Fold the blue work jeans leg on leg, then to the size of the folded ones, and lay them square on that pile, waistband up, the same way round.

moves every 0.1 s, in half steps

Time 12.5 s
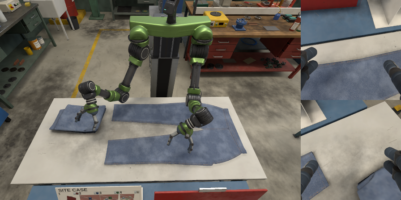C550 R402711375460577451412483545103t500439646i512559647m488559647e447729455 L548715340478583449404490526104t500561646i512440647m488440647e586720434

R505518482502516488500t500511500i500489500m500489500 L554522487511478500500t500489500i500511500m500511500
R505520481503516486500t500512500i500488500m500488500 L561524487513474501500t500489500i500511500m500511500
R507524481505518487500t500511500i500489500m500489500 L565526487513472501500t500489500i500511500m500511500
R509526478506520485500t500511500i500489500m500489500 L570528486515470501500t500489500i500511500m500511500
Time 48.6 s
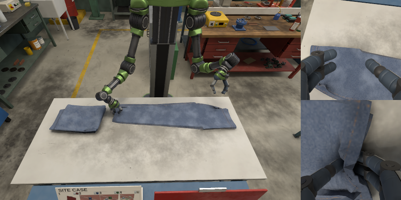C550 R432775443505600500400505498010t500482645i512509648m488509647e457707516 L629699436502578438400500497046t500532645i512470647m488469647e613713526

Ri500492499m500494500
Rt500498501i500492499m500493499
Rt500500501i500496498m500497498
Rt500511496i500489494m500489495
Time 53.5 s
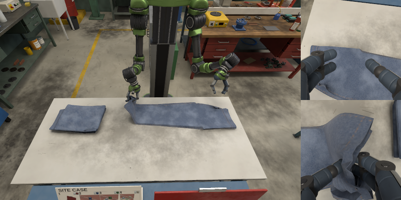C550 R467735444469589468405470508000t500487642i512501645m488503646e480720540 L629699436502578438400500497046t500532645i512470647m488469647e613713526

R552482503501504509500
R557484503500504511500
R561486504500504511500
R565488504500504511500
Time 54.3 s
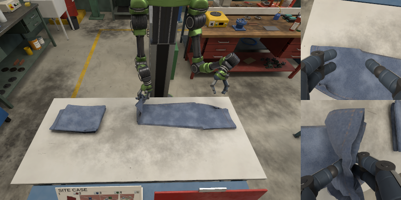C550 R486732445457585470410458512000t500487642i512501645m488503646e485719538 L629699436502578438400500497046t500532645i512470647m488469647e613713526

R580502503505504515500
R582504504505504515500
R585506503505504515500
R585508503505504515500
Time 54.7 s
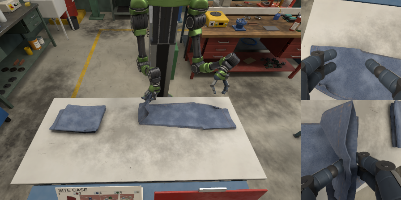C550 R500733445448581474415449512000t500487642i512501645m488503646e490718535 L629699435502578438400500497046t500532645i512470647m488469647e613713526

R583510502505504515500
R580512503507504516500
R578516502508504514500
R578522502509504514500
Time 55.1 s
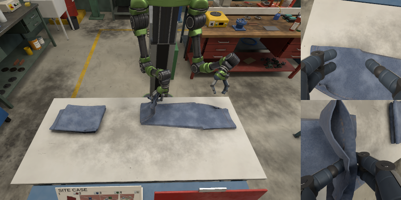C550 R512735445441578478419443512000t500487642i512501646m488503646e496716531 L629699435502578438400500497046t500532645i512470647m488469647e613713526

R576528504510504513500
R574536503512502513500
R569540503510502513500
R565546504510502513500
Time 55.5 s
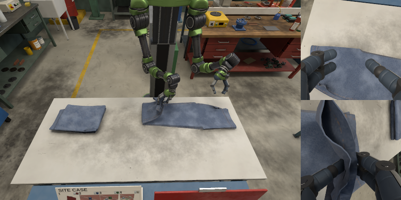C550 R524740445435574484424436510000t500487642i512501646m488503646e503714526 L629699435502578438400500497046t500532645i512470647m488469647e613713526

R561546502510502513500
R557546503511502511500
R551546502512502509500
R546546503510502506500
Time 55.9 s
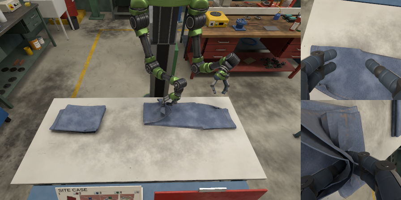C550 R535749445429570490429429506000t500487642i512502646m488503646e510710522 L629699435502578438400500497046t500532645i512470647m488469647e613713526

R542546501511500504500
R538546502509500504500
R536546501509500504500
R532544501507500503500
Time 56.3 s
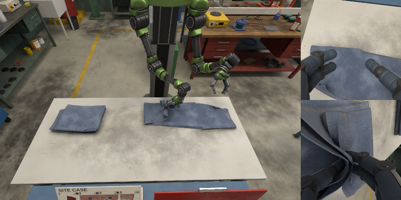C550 R541756445427568494432427503000t500487642i512502646m488503647e515706518 L629699436502578438400500497046t500532645i512470647m488469647e613713526

R527542502507500503500
R525540503508500501500
R520538503
R519534501506500500500
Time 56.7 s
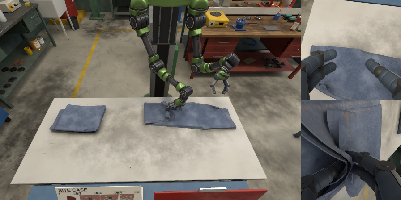C550 R545763445426567497433426500000t500487642i512502646m488503647e519702514 L629699435502578438400500497046t500532645i512470647m488469647e613713526

R515528501504500501500
R508518501504500501500
R504510501
hold
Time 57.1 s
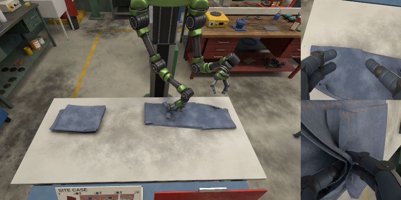C550 R547766445425567498433425498000t500487642i512502646m488503647e522699512 L629699435502578438400500497046t500532645i512470647m488469647e613713526

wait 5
R497498503
hold
hold
hold
Rt500520490i500481489
R501496503t500512495i500491494m500490493
Rt500495501i500512500m500511499
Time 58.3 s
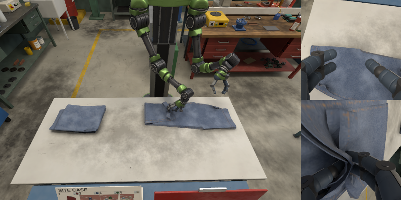C550 R547766445426567498433426498000t500487642i512502646m488503647e522699512 L629699435502578438400500497046t500532645i512470647m488469647e613713526

R504494501t500483504i500525501m500525500
Rt500479504i500528501m500525500
R504494501m500520501
Rt500494500i500509500m500509500
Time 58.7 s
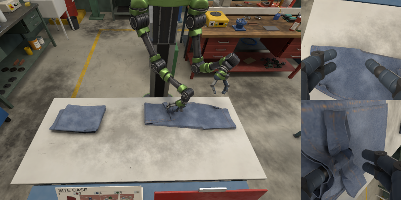C550 R547766445426567498433426498042t500469646i512528647m488528646e522699511 L629699436502578438400500497046t500532645i512470647m488469647e613713526

R506494502t500499500m500503500
R512496502
R522494504
R531494503
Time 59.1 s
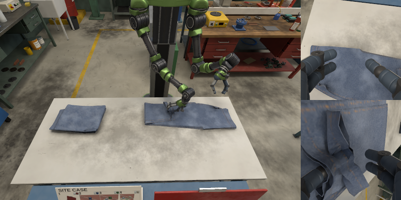C550 R549765445426567498433426498046t500468646i512531647m488531647e524698511 L629699436502578438400500497046t500532645i512470647m488469647e613713526

R535492503
R537490504
R537488504
R535484503499500497500
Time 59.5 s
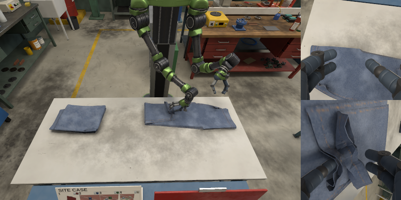C550 R555764446425567498433425498046t500468646i512531647m488531647e528694509 L629699435502578438400500497046t500532645i512470647m488469647e613713526

R533478504496500494500
R529466503495500492500
R526456504494500489500
R525446503492500488500
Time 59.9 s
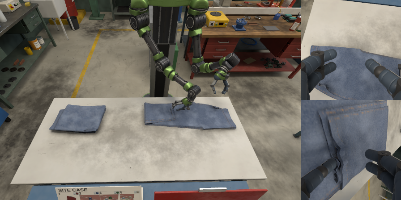C550 R560761446427569497431427500046t500468646i512531647m488531647e530693509 L629699435502578438400500497046t500532645i512470647m488469647e613713526

R519442505492500488500
R511440504488498487500
R505444504488498487500
R499460502491498490500
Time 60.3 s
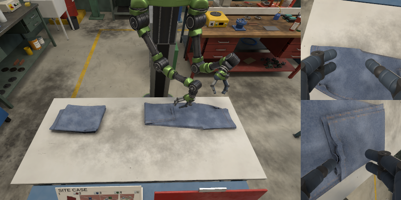C550 R564751446433574492426433503046t500468646i512531647m488531647e527697513 L629699436502578438400500497046t500532645i512470647m488469647e613713526

R497476501
hold
hold
hold
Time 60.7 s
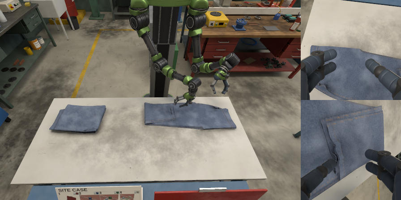C550 R564748446435575490424435504046t500468646i512531647m488531647e526699514 L629699435502578438400500497046t500532645i512470647m488469647e613713526

B500501500
B502508500
B506520500
B510534500
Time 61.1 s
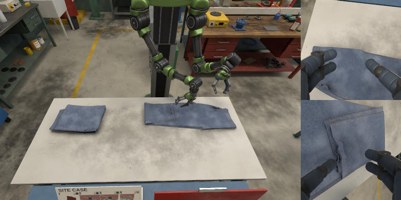C550 R566748445435576490424436504046t500468646i512531647m488531647e529698513 L631698435502578438400500497046t500532645i512470647m488469647e617713525

B513545500
B514551501
B514551501
L499498504500502500500 B513546500
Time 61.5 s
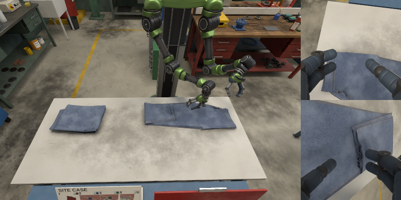C550 R591749439435575490424435504046t500468646i512531647m488531647e549698508 L656699429501579438400499497046t500532645i512470647m488469647e637713520

B510537500
L485492505 B506523500
B503509500
hold
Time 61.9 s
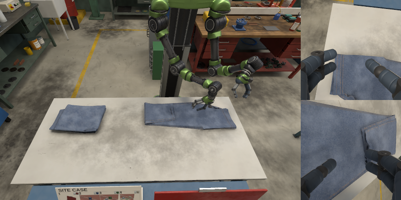C550 R599748437435575490424435504046t500468646i512531647m488531647e560699505 L664699427501579438400500498046t500532645i512470647m488469647e648713517

hold
hold
hold
hold
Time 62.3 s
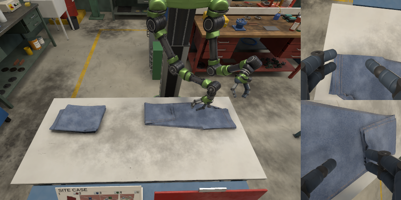C550 R598748437435575490424435504046t500468646i512531647m488531647e560698505 L663699427501579438400500498046t500532645i512470647m488469647e647713517

hold
hold
L492496503
hold
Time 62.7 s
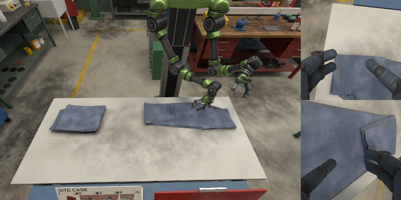C550 R598748437435575490424435504046t500468646i512531647m488531647e560699505 L663699427501579438400500498046t500532645i512470647m488469647e648713517

hold
hold
R497498501t500499500i500501500m500501500
R491498496501500498500t500491500i500510500m500509500 L500504500
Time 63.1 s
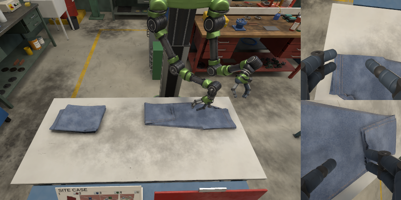C550 R598748437435575490424435504047t500467646i512531647m488531647e560698505 L663699427501579438400500498046t500532645i512470647m488469647e648713517

R479496492500500494500t500483500i500518500m500517500 L502508501503500499500
R471494487502502490500t500476500i500524500m500524500 L504516500504500500500
R465494484502502488500t500481500i500519500m500520500 L507520498504498500500
R460492480503502486500 L510524497504498500500
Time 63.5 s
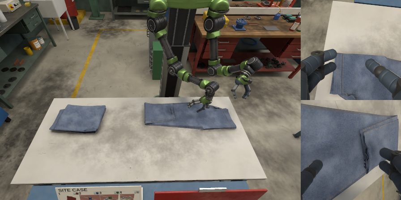C550 R595748435438578491421438504091t500445646i512553647m488553647e557700505 L664701426501580440400500498046t500532645i512470647m488469647e648713517

R459492480501502485500 L512526496506498500500
R453488478502502484500 L512528496506498500500
R448488478500500483500 L514532497506498500500
R442484478500500483500 L514536497506498500500
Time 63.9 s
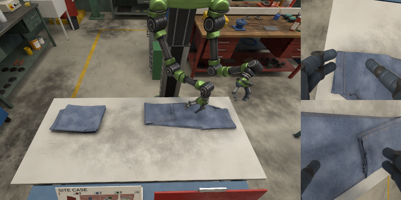C550 R587746431446584492416446504099t500441646i512557647m488558647e551703504 L667707425502582443400500497046t500532645i512470647m488469647e648713517

R440482477499500480500 L513538499509498499500
R436480477497500480500 L515540499509498499500
R433478479495500479500 L515544499509500499500
R430476482495500479500 L517546500509500499500
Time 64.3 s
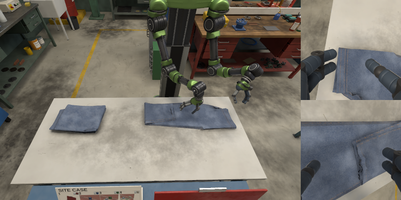C550 R579744427455589492411455505099t500441646i512557647m488558647e544706505 L669713425502584446400500496046t500532645i512470647m488469647e648713518

R427472483493498478500 L517548500511500500500
R424468486493498478500 L516550502511498500500
R423466489492498477500 L516550502511498500500
R421464493489498479500 L515552506511498500500
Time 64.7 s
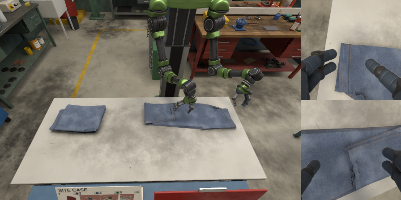C550 R567739424466593488406467505099t500441646i512557647m488558647e536709507 L672721425502587451400500496046t500532645i512470647m488469647e648713518

R422460496487498478500 L515554506511500500500
R421458499485496479500 L514554508511500500500
R421456504484496481500 L514554508511500500500
R424454509483494483500 L512554509511500500500
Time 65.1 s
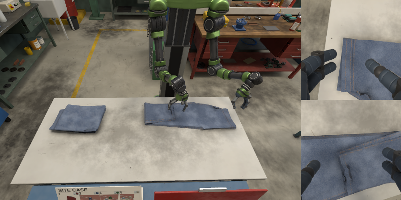C550 R555733423478595480402479505099t500441646i512557647m488558647e528713511 L675730426502590457400500495046t500532645i512470647m488469647e648713518

R427452512481494482500 L511554511511500500500
R427450517480494484500 L510554513511500500500
R430450520480496486500 L509552514511500500500
R433450523479496488500 L509550514511500500500
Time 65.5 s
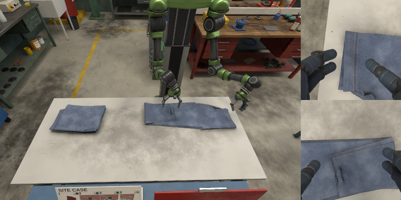C550 R543724426489594468401490504099t500441646i512557647m488558647e522715516 L677740427502593463400500496046t500532645i512470647m488469647e649713519

R439450526479496488500 L509548516511502500500
R442450527480494490500 L509548516511502500500
R448450529480494490500 L507546516511502500500
R452452531481494493500 L505542515508500501500
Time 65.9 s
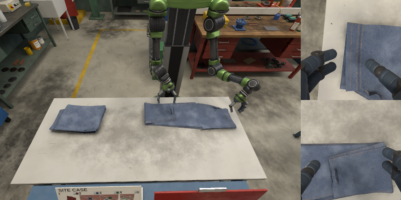C550 R535717429495591458400495502099t500441646i512557647m488558647e518717522 L678747430501595468400500497046t500532645i512470647m488469647e649713519

R455456532481496493500 L505540515508500501500
R460458532482496495500 L504536517506500500500
R464460531482496495500 L502534516506502500500
R470462529484496498500 L503530514506502500500
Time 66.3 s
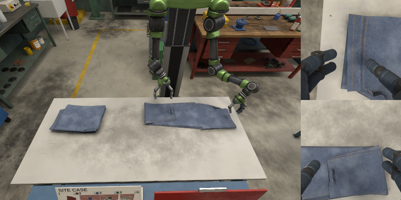C550 R529710433499586449400499500099t500441646i512557647m488558647e515719527 L679754432501596472400500497046t500532645i512470647m488469647e649713519

R472466528485496499500 L501528513506502500500
R475470525487498499500 L502524511506500500500
R481474523490498498500 L500520511504500500500
R487482516492498499500 L499514508
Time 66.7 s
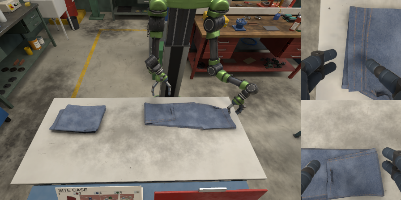C550 R525705437501582443400500498099t500441646i512557647m488558647e514720530 L680758434501597475400500497046t500532645i512470647m488469647e649713519

hold
hold
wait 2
L500500500502500501500
L500504500504500501500
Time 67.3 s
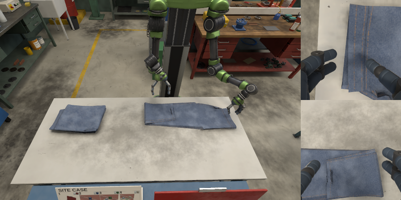C550 R524704438501581441400500497099t500441646i512557647m488558647e514720531 L680759434501597476400500497046t500532645i512470647m488469647e649713520

L500512500506502502500
L498520499510502502500
L498528499512500502500
L497532497516500504500
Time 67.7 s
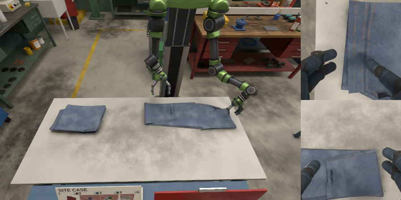C550 R524704438501581441400500497099t500441646i512557647m488558647e514720531 L680762434499598480400499498046t500532645i512470647m488469647e650712517

L497538497517500506500
L497538497517500506500
L497540497518500505500
L497538497518500505500
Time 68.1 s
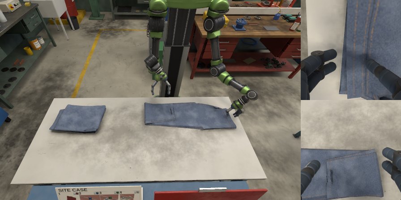C550 R524704438501581441400500497099t500441646i512557647m488558647e514720531 L679769433496599490400496498046t500532645i512470647m488469647e653709512

L497534497516502504500
L497528497513502505500
L498522499509500504500
L497514501507500503500
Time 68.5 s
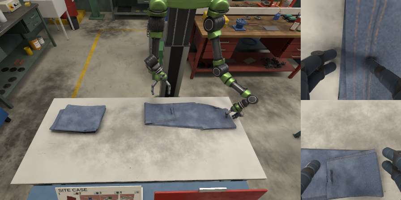C550 R524704438501581441400500497099t500441646i512557647m488558647e514720531 L679774433493600498400493498045t500532645i512470647m488469647e655705507

L499508502
Lt500500501
hold
hold
